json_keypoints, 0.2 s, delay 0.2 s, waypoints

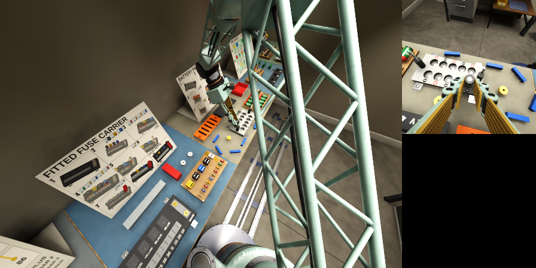R 615 400 915, 6 -57 -82, -99 -10 -1, 24. Base. Camera 41 252 1513, 50 34 -80, 57 -82 0
{"arm": {"points": [606.8, 469.2, 1013.2, 636.7, 402.7, 915.3, 592.4, 398.2, 914.9]}, "base": [0.0, 0.0, 0.000]}

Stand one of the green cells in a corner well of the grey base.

{"arm": {"points": [606.8, 469.9, 1008.3, 631.3, 403.1, 910.1, 596.6, 399.5, 910.1]}, "base": [-0.5, 0.0, 0.000]}
